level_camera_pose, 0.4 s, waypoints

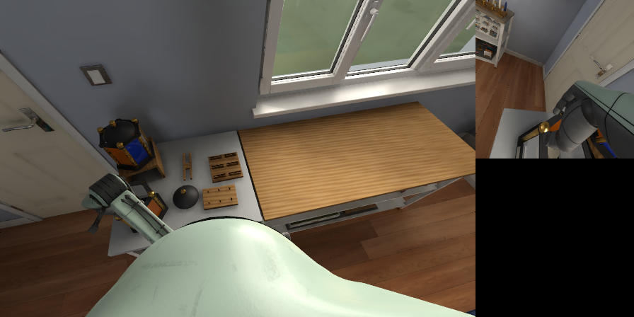R -471 708 249, 0 100 0, -95 0 30, 26, tips 20 25 149, 20 88 151, 8 52 92, -13 48 80. Base. Camera 1667, 0 82 57, 100 0 0
R382677312500600500405500530026t500500500i500500500m500500500r500500500 B500500500

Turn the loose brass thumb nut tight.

R382677312500600500405500530114t500462498i510536499m501568558r500500499
